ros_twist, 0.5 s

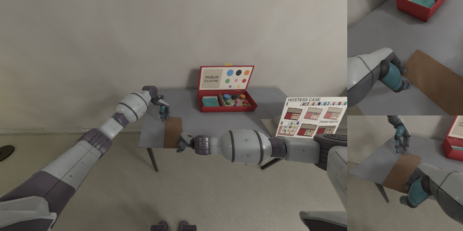R 484 -32 23, -11 40 -91, 99 0 -12, 13, tips 21 35 153, 23 82 155, 9 54 93. L 731 69 30, -53 -7 -85, -75 49 43, 14, tips 21 -34 153, 23 -82 155, 9 -54 93. Base. Head 0 48. Camera 125 0 733, 67 0 -74, 0 -100 0

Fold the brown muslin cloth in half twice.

right_twist: {linear: {x: -0.002, y: 0.000, z: 0.000}, angular: {x: 0.00, y: 0.00, z: 0.00}}
right_gripper: {position: 0.013}
right_thumb: {thumb_x: 0.000, thumb_y: 0.000, thumb_z: 0.000}
right_index: {index_x: 0.002, index_y: -0.003, index_z: -0.002}
right_middle: {middle_x: 0.000, middle_y: 0.000, middle_z: 0.000}
left_twist: {linear: {x: 0.001, y: 0.001, z: 0.009}, angular: {x: 0.00, y: 0.00, z: 0.00}}
left_gripper: {position: 0.014}
left_thumb: {thumb_x: 0.000, thumb_y: 0.000, thumb_z: 0.000}
left_index: {index_x: 0.000, index_y: 0.004, index_z: 0.001}
left_middle: {middle_x: 0.000, middle_y: 0.000, middle_z: 0.000}
cmd_vel: {linear: {x: 0.000, y: 0.000}, angular: {z: 0.000}}
head: {pan: 0.00, tilt: 0.00}
